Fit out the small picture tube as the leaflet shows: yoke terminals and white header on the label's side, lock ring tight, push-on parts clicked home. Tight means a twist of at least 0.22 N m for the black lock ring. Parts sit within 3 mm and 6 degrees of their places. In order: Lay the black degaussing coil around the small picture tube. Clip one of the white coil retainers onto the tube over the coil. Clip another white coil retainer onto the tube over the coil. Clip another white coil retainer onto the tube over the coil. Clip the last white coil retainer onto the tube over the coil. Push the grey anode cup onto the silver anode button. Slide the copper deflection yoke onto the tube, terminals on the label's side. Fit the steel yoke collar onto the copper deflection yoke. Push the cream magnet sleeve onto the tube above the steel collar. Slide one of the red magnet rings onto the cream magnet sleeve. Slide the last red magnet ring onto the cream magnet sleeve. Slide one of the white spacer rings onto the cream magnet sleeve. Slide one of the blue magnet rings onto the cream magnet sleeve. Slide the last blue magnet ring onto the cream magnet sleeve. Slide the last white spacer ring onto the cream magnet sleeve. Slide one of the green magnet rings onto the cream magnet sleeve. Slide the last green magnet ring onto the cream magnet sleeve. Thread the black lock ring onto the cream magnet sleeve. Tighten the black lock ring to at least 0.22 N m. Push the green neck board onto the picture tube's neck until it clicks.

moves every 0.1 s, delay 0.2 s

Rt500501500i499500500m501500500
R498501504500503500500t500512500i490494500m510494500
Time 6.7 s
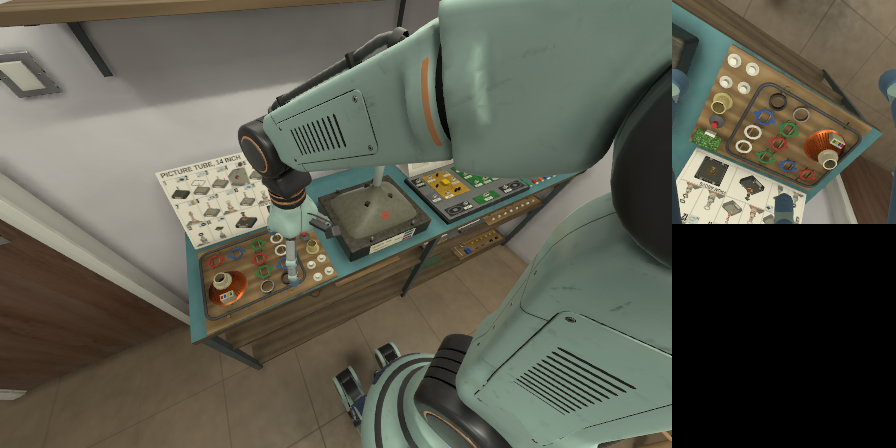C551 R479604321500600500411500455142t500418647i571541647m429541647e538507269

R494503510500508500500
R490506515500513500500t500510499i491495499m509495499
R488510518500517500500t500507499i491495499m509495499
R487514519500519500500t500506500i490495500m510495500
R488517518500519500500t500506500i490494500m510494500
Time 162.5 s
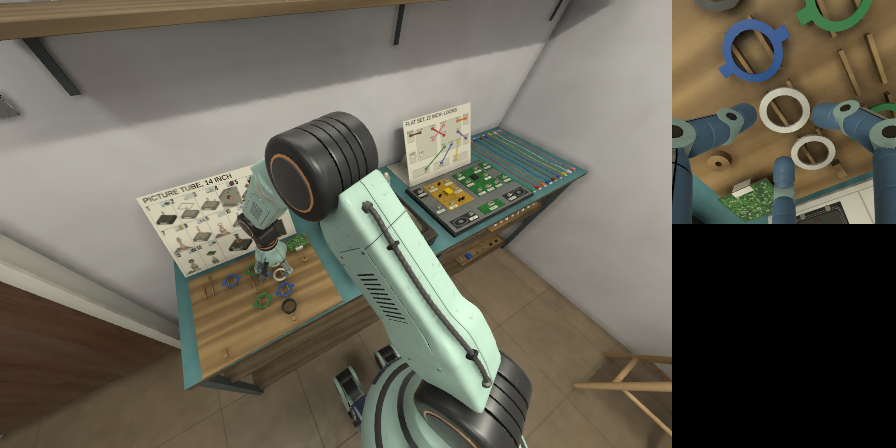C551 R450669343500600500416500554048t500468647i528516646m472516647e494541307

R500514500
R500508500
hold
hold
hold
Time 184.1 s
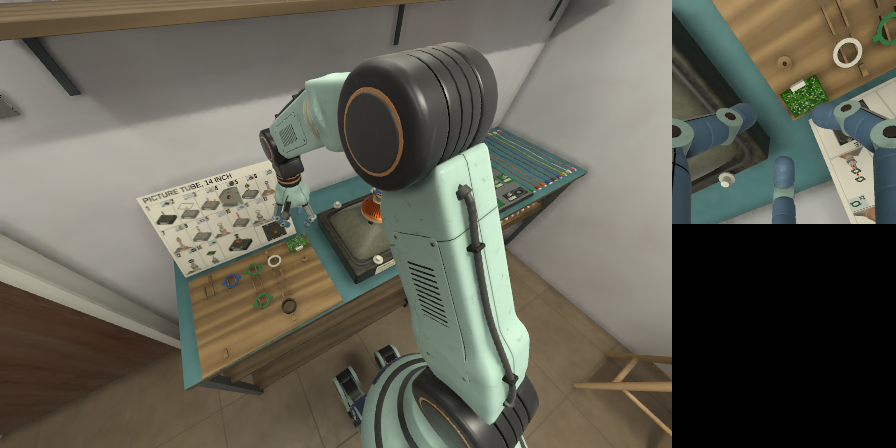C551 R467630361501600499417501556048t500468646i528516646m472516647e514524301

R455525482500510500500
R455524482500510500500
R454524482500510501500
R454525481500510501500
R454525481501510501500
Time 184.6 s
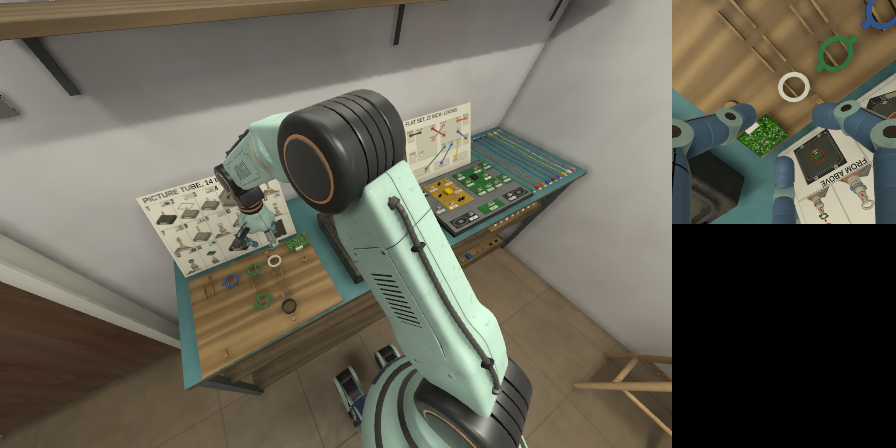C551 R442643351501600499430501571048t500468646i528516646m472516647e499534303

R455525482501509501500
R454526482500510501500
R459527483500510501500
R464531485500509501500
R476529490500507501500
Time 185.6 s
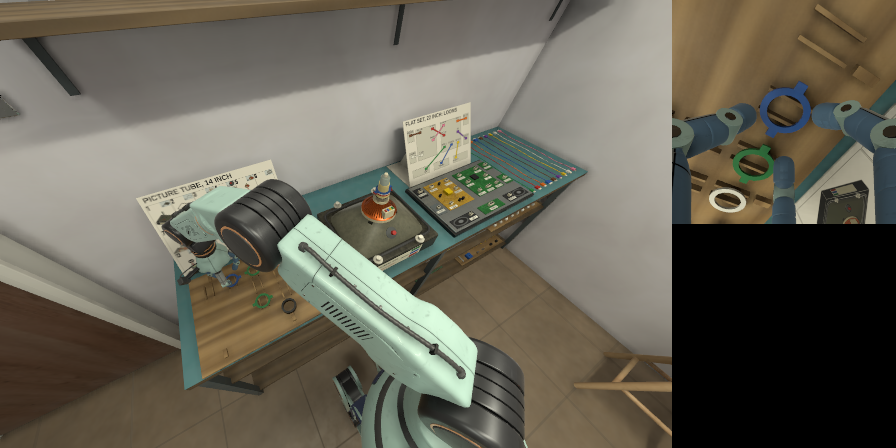C551 R408669337501600499453501588048t500468646i528516646m472516647e473562302

hold
R500510501501500501500
R500519501
R500519500
R499514500
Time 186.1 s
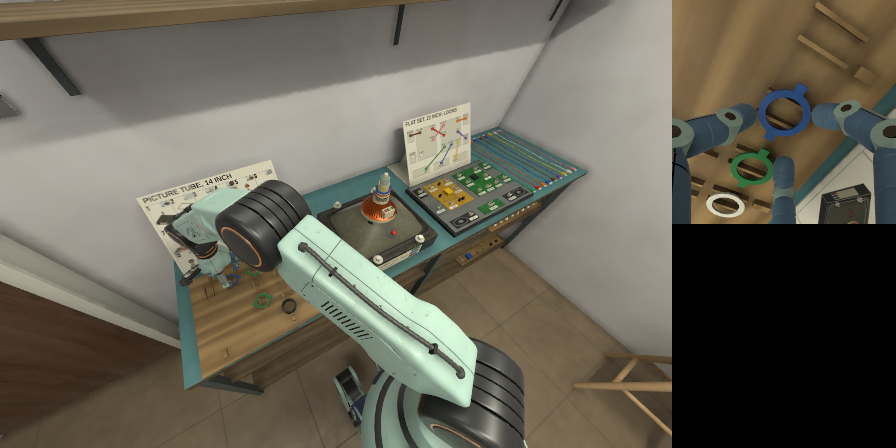C551 R408672338500600500453500588048t500468646i528516646m472516647e473562302

R500507500
hold
hold
hold
Rt500511500i490494500m510494500
hold
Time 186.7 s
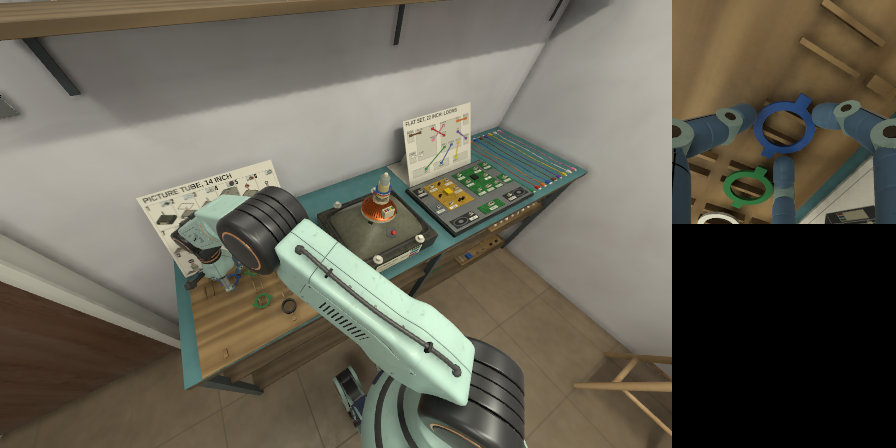C551 R408677338500600500453500588048t500468646i528516646m472516647e472566303

Rt500510500i490494500m510494500
Rt500504499i494497498m507496498
Rt500506497i490495495m510495495
Rt500507496m511494494
R500502500t500508496i488494494m512494494
Rt500509496i487493494m513493494
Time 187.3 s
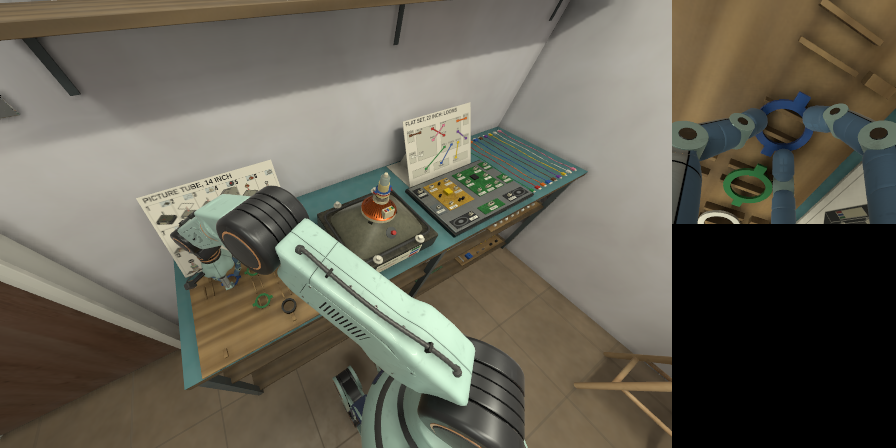C551 R408676338500600501453499588033t500477646i522512647m478512647e472566303

Rt500510496i486493493m514492493
Ri485492493m515492493
R500501500
hold
R501493500
R502479500
R508465503500500501500
R518457507499500502500
R528456512
R536460515499500501500
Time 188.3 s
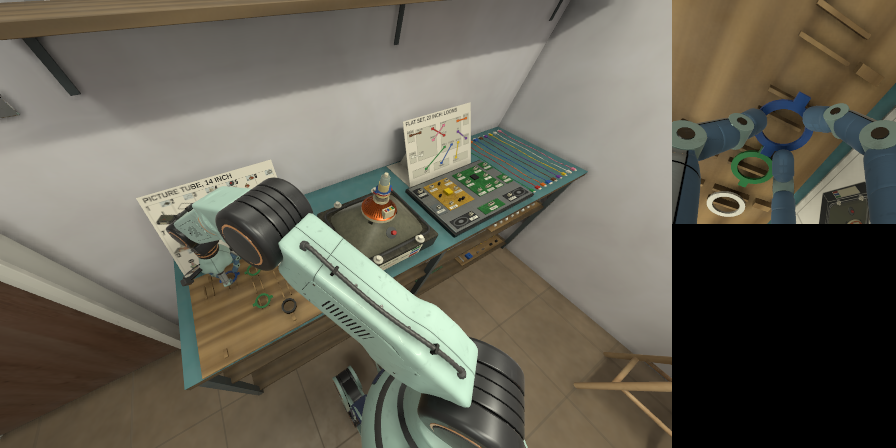C551 R410668338499600501453499588033t500477646i522512647m478512647e475559302

R541466517498500501500
R544470518498500501500
R545473519499500501500
R546475519499500501500
R547476519499500501500
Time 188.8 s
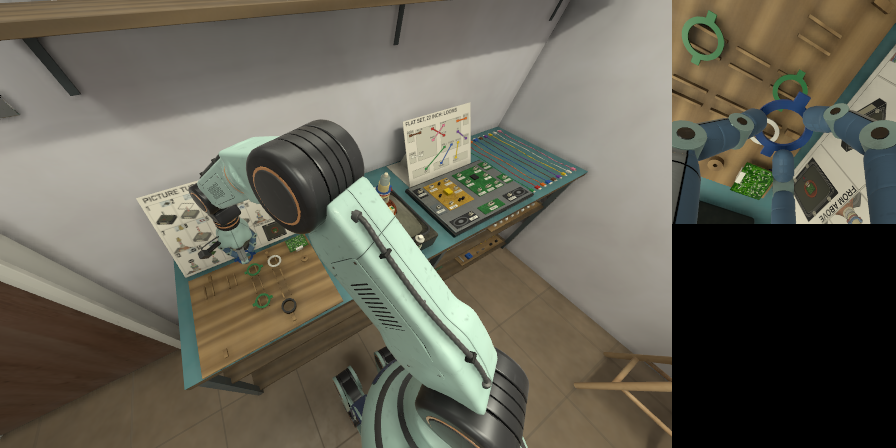C551 R430648346495600498453499588033t500477646i522512647m478512647e492540303

R547477519
R546477519499500500500
R547477519498501501500
R547476519
R548476520499500501500
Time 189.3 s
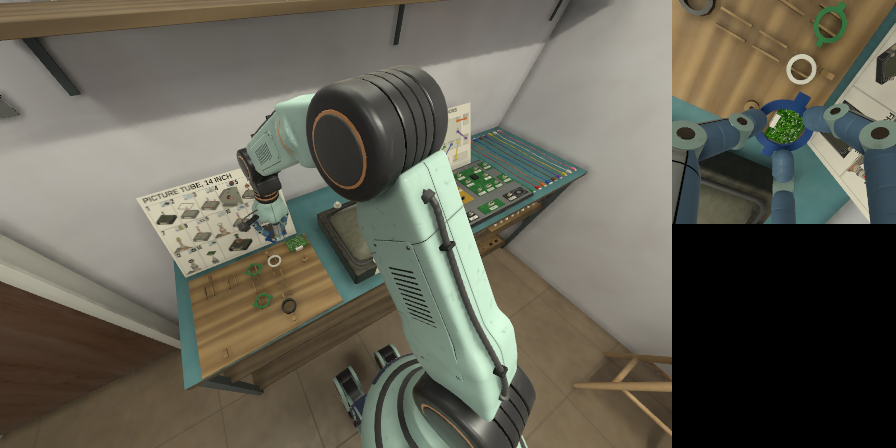C551 R455634356493600497453499588033t500477646i522512647m478512647e509527302

R547476519499500501500
R547477519499500501500
R546477519499500501500
R547476520499500501500
R548476520
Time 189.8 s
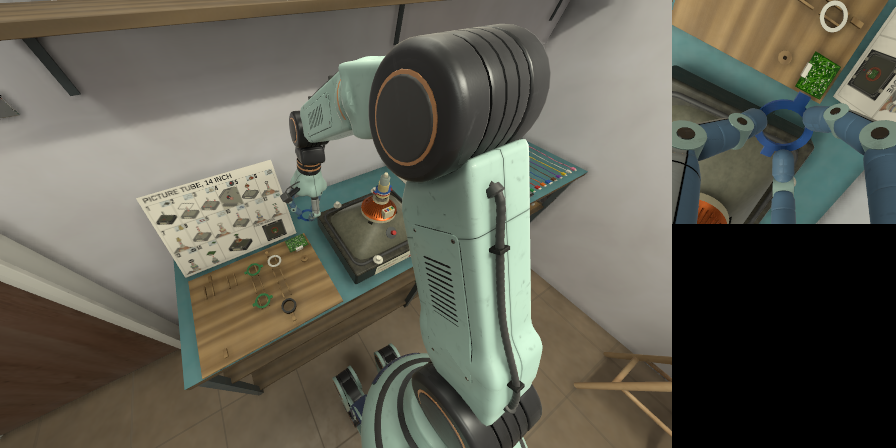C551 R481622366489599495453500588033t500477646i522512647m478512647e522521300

R547477519499500500500
R546477519499501501500
R546477520499501501500
R548477520499500501500
R548477520499500501500
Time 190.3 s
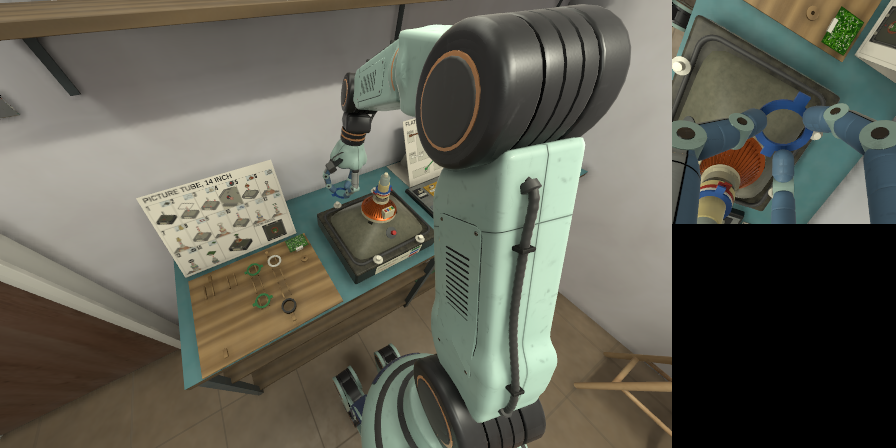C551 R506608376486599493454500589033t500477646i522512647m478512647e531519300

R546479519499500501500
R544484518
R536495514499500500500
R523509509
R511518505500500500500
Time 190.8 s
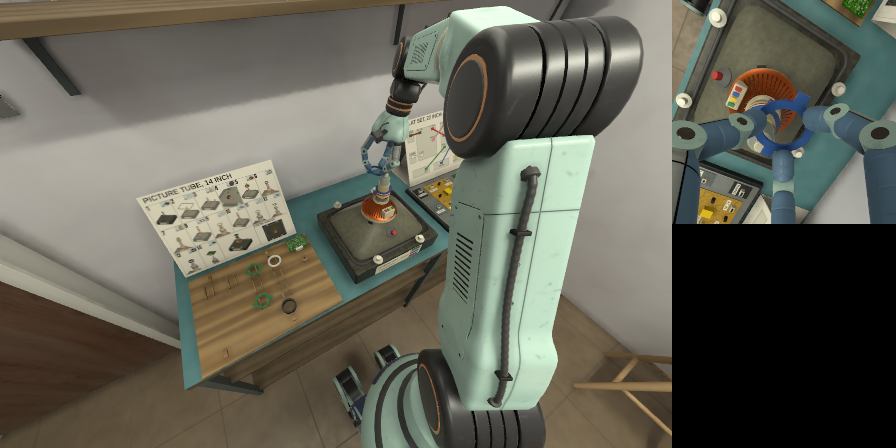C551 R532597386484598492454500589033t500477646i522512647m478512647e539521306

R503520502
R500515500
hold
R500501500
hold
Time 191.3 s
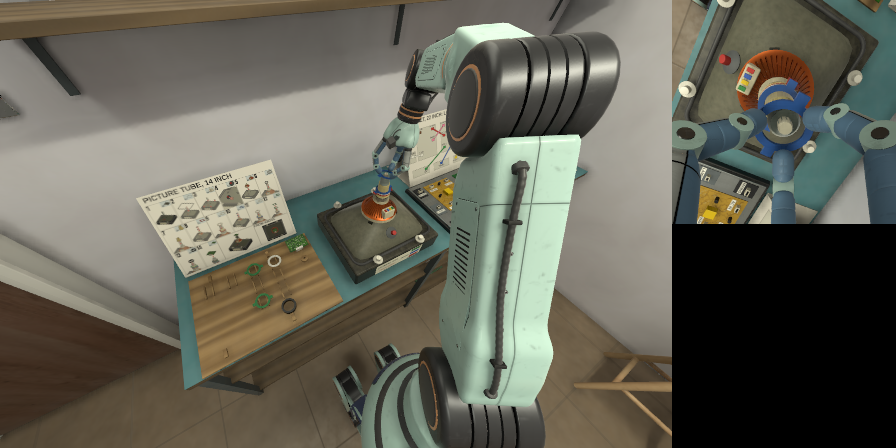C551 R538604389483598491454500589033t500477646i522512647m478512647e542524310

hold
R501507500500501501500
R501513500
R501514501500501501500
R501513501
R501510500
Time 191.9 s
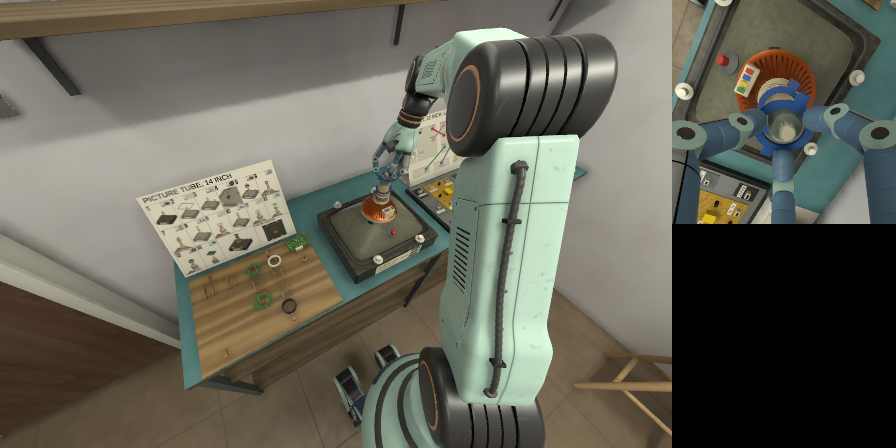C551 R538607389483598491455500589033t500477646i522512647m478512647e542524311

R500506500
R499502499
R498501499500500499500
R497500498501500498500
R497500498502500497500
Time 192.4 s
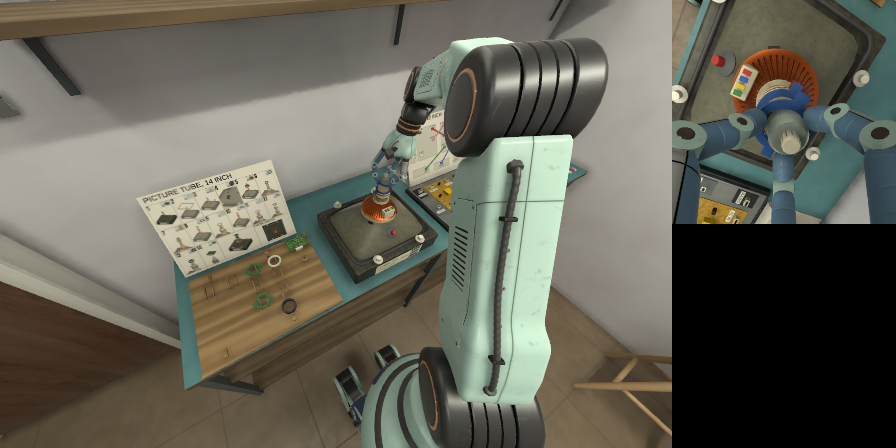C551 R538612389482598491455500589033t500477646i522512647m478512647e542525312

R497501498502500495500
R497502498503500494500
R498504498503500493500
R498505498504500493500
R499508499503500494500
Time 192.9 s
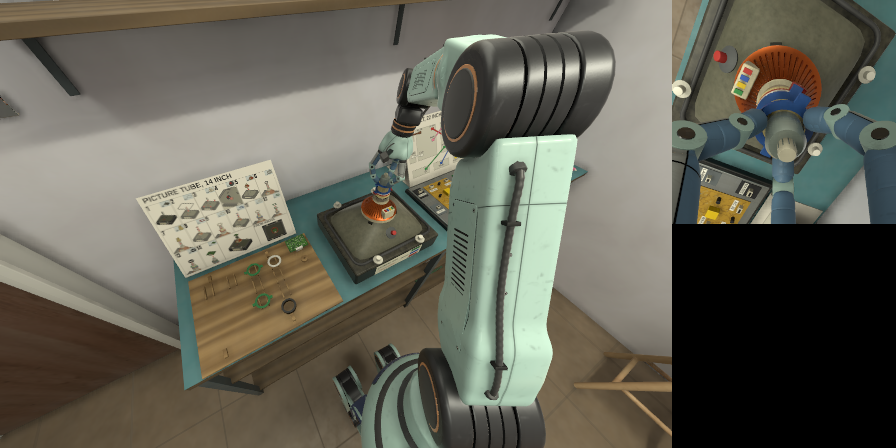C551 R537612388489599495455500589033t500477646i522513647m477512647e540523309

R500510500502500495500
R500511500
R500510500
R500507500
hold
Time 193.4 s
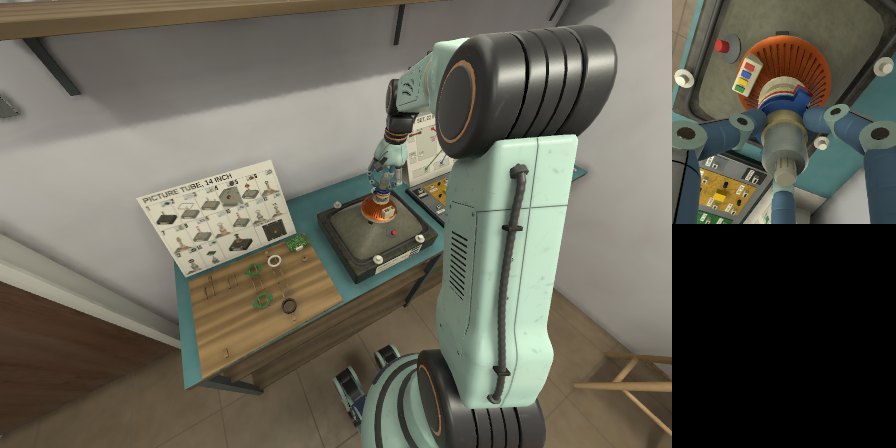C551 R537616388499600500455500589033t500477646i522513647m478512647e538523308

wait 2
Rt500506497i490495495m511495495
Rt500497499i499500498m502500498
Rt500492501i505503500m495503500
Rt500491501i506504500m494504500
Rt500493501m493504501
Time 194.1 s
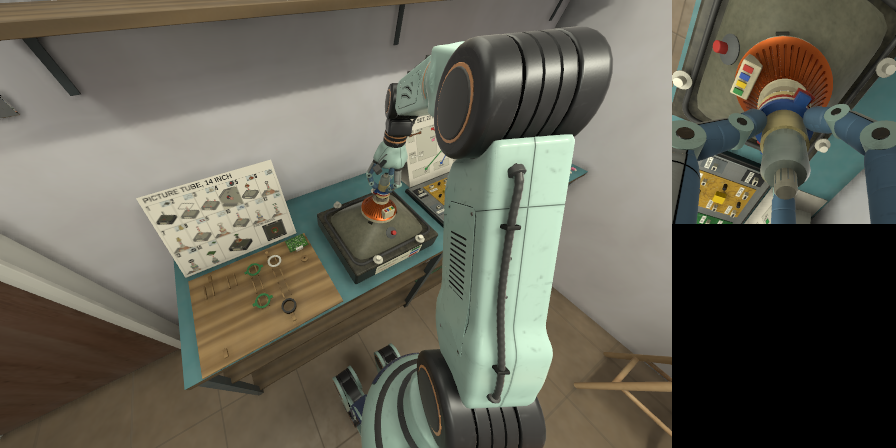C551 R537618388499600500455500589034t500477646i522513646m478512647e538523308

Rt500497500m496503500
Ri501500500m499501500
R500497500
R500486500
R500473500
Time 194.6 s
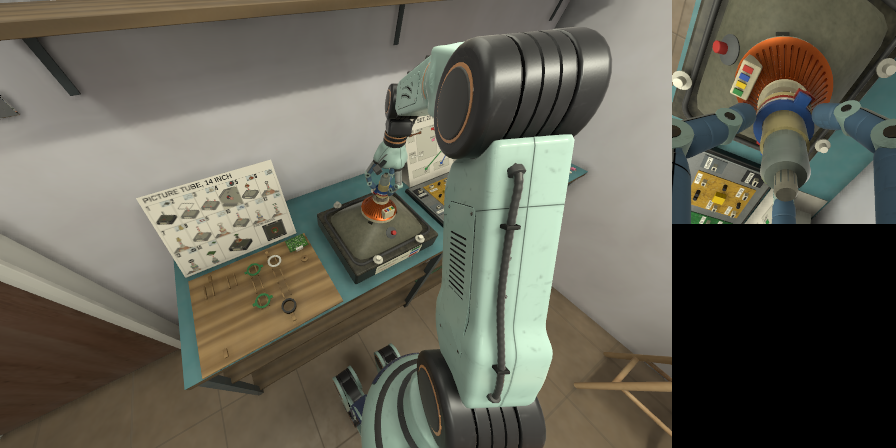C551 R537618388499600499455500589049t500468647i528516646m471517647e538523308

R497464499
R493463498
R481474494
R469489489
R460505486
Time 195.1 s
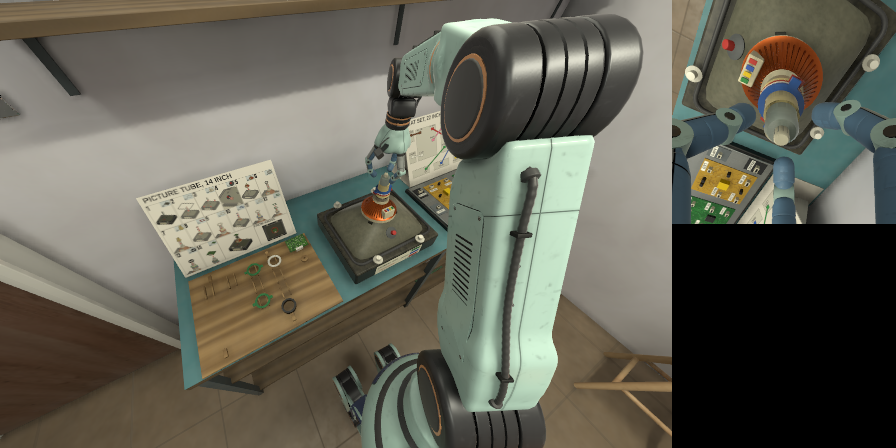C551 R536604388499600500455500589049t500468647i528516646m472516647e538520304

R456516485
R456523485500499500500
R456525485
R457527485
R457528485
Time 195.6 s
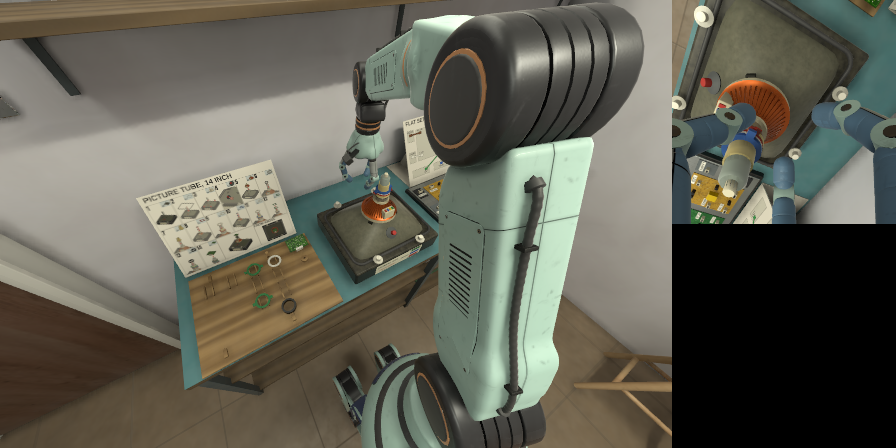C551 R515607381500600500455500589049t500468647i528516646m472516647e532519300

R458528485
R458527485
R458528484
R458528485500500500500
R458528486
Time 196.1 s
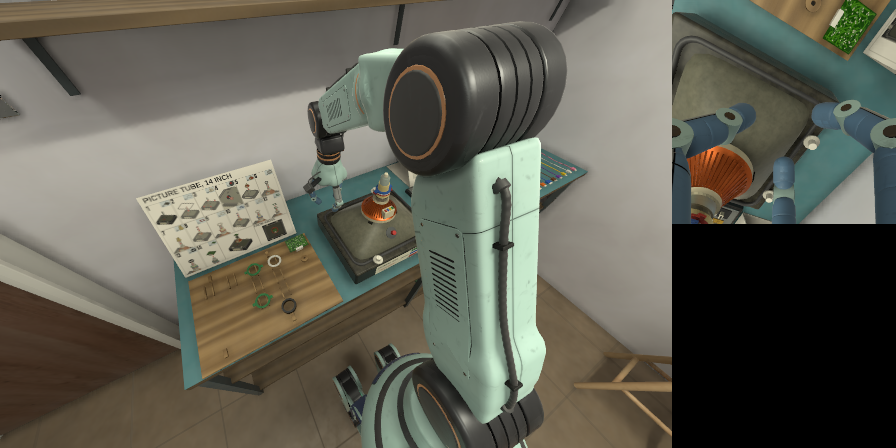C551 R492622373500600500454500589049t500468647i528516646m472516647e523522302

R457528486
R457528485500499501500
R458528485
R460529485
R461530486
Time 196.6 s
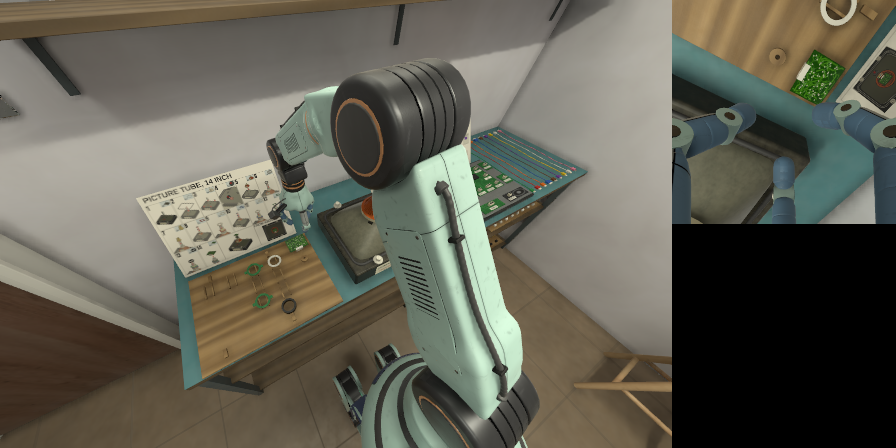C551 R469637365500600500454500589049t500468647i528516646m472516647e511529306

R463533487
R466536489
R474539491
R481538493500500500500
R490529496
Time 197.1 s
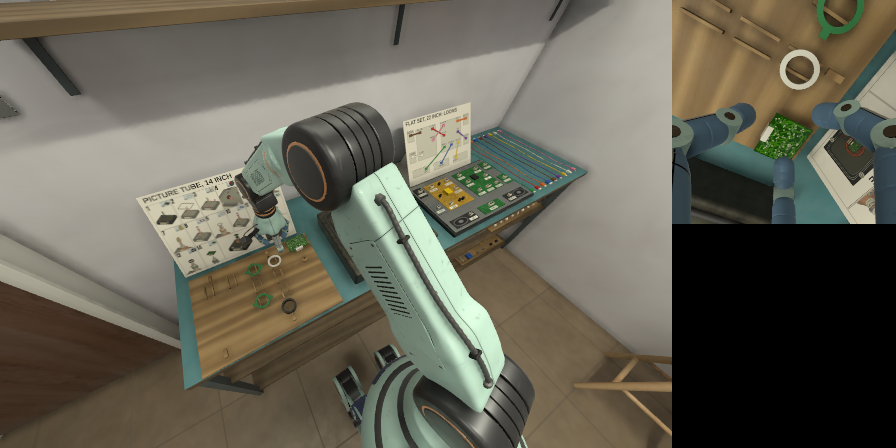C551 R448655358500600500454500589049t500468647i528516646m472516647e497541309

R497520498
R500510500
hold
hold
hold
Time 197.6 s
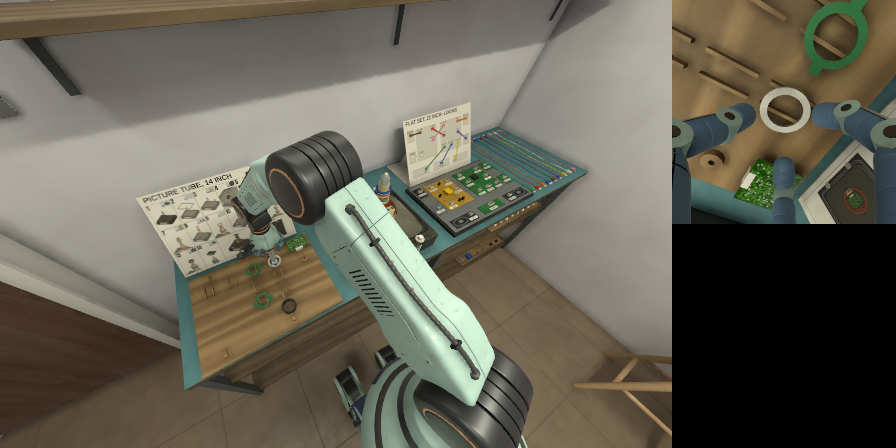C551 R443669356500600500454501589049t500468647i528516646m472516647e491549312

R500509500
R500519500501499501500
R500520500
R500514499500500500500
R500507500
R500502500
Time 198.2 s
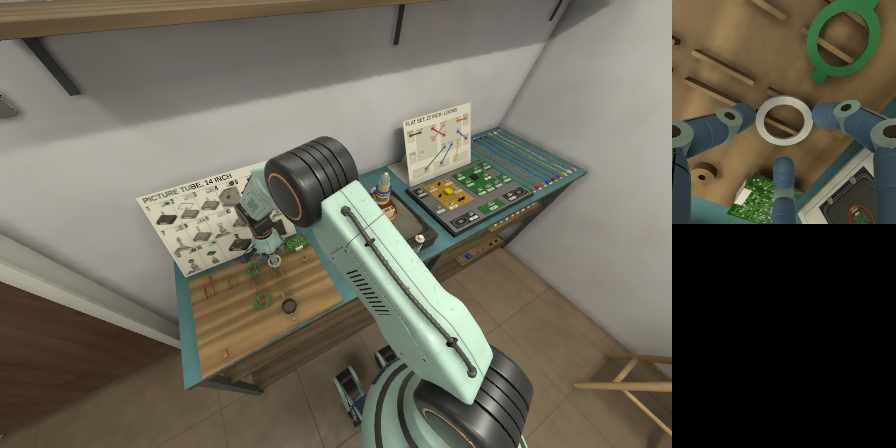C551 R443675356500600500453500588049t500468647i528516646m472516647e489552314

hold
hold
Rt500506500i495498500m505497500
Rt500512500i490495500m510494500
Rt500512500i490495500m510494500
Rt500502499i497498499m503498499
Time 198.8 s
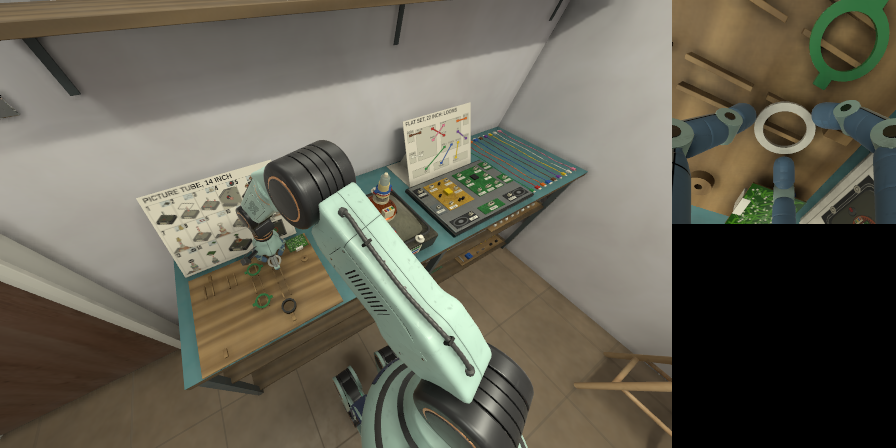C551 R442677356500600500453500588047t500469647i527516646m472516647e489554314

Rt500504498i492495497m508496497
Rt500506497i490494495m510495495
Rt500508497i489494495m511494495
Rt500509497i488494495m512494495
Ri486493494m514493494
Rt500510496i485492494m515492494
hold
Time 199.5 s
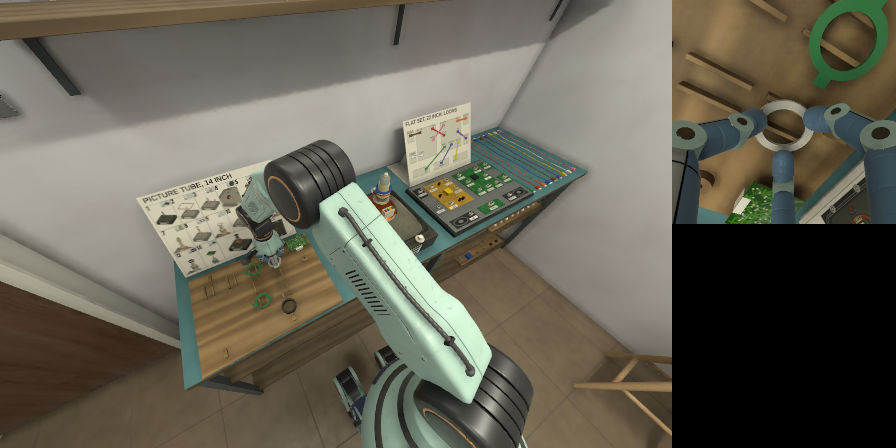C551 R442676356500600500453500588033t500477646i522512647m478512647e489554314

R500500500
R500498500
R501486500
R502472501
R509460504499500501500
R517455506499500502500
R523453509499500502500
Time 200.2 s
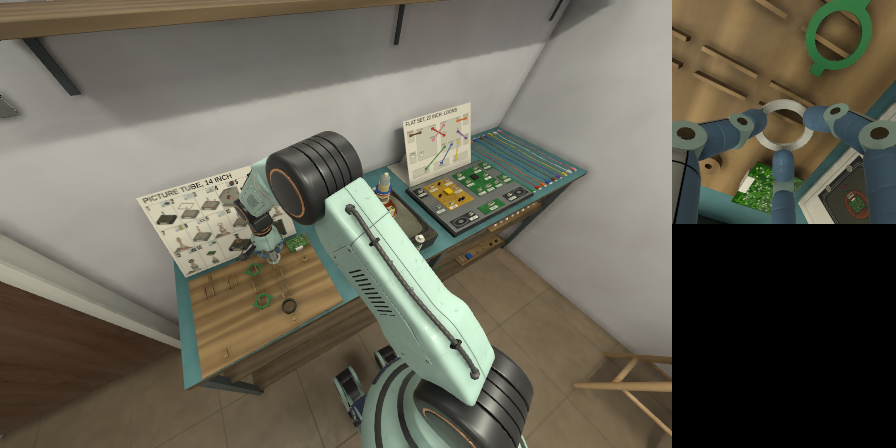C551 R443668357499600500453500588033t500477646i522512647m478512647e491550312

R528456510498500501500
R532457511498500502500
R535460512
R537463513499500501500
R537463514498500501500
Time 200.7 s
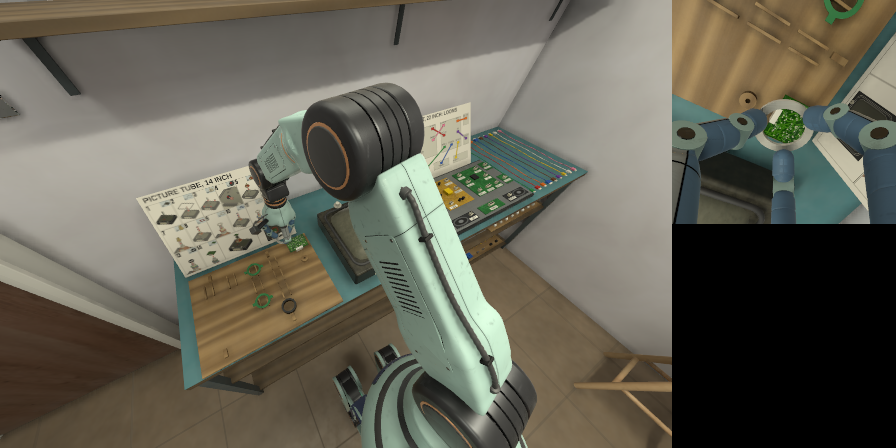C551 R458644361495600498453499588033t500477646i523512647m478512647e505534308

R538465514498500501500
R539465514499500502500
R541467514499500502500
R541468515499500501500
R542469516499500501500
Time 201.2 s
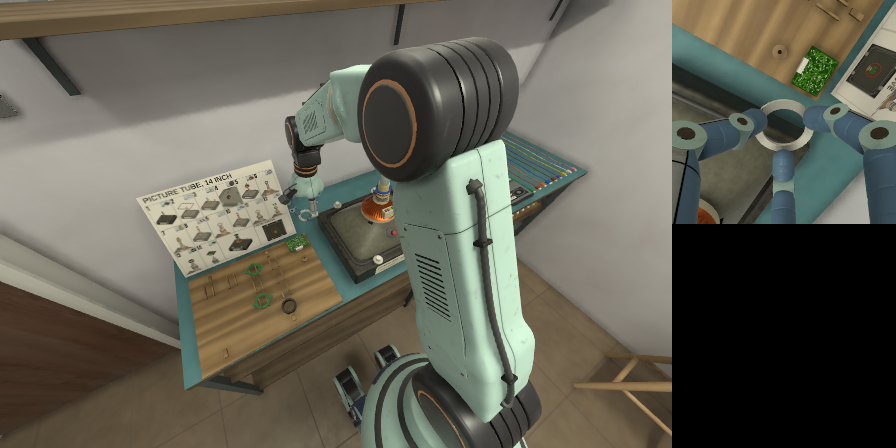C551 R478624368491600496453499588033t500477646i523512647m478512647e519524303

R543471516498500501500
R544473515498500501500
R544474516499500501500
R545476516499500501500
R546478516499500501500
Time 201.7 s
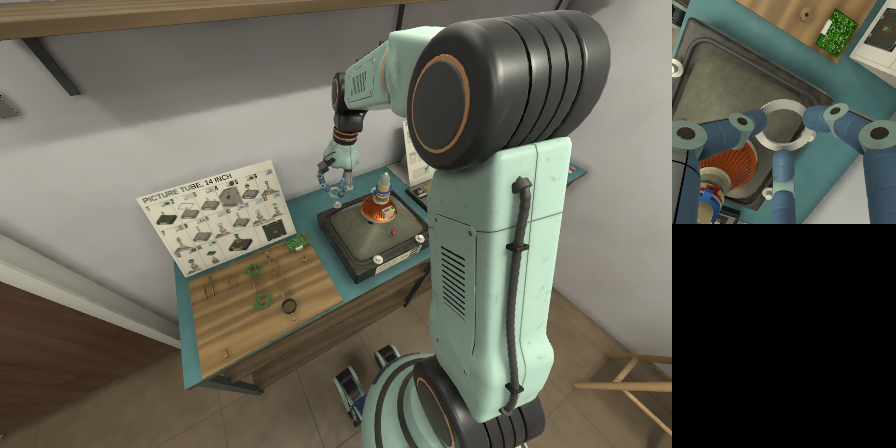C551 R502608376488599494453500588033t500477646i523512647m478512647e529519301

R548480517499500501500
R547482517499500501500
R545487516499500501500
R541494515499500501500
R529507510499500501500
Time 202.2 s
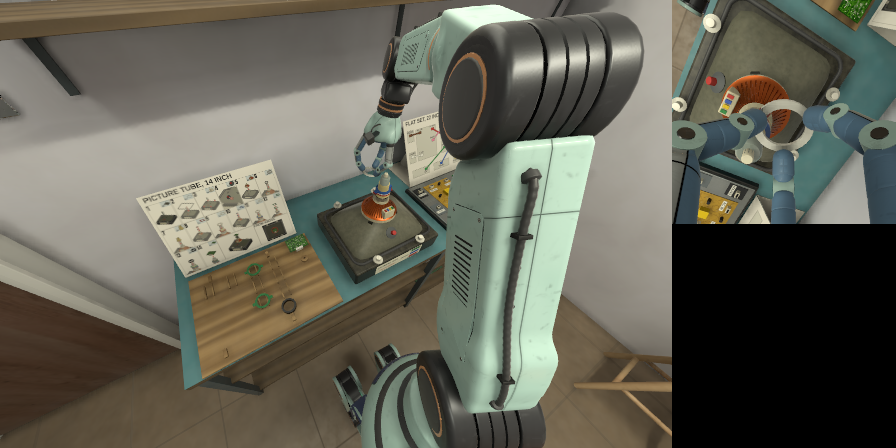C551 R527597385485598492453500588033t500477646i523512647m478512647e537520304

R515518505
R506521502
R502518501
R500510500
hold
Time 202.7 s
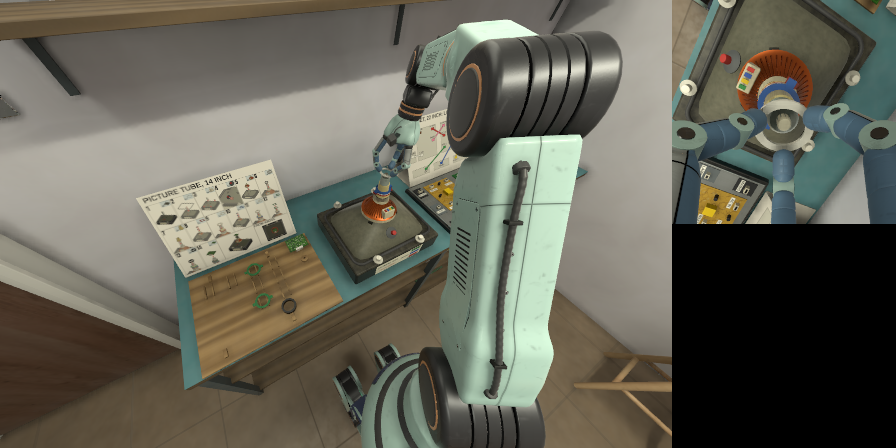C551 R538602389483598491453500588033t500477646i523512647m478512647e542524310

hold
hold
R500506500501501501500
R501513500
R502514500501500501500
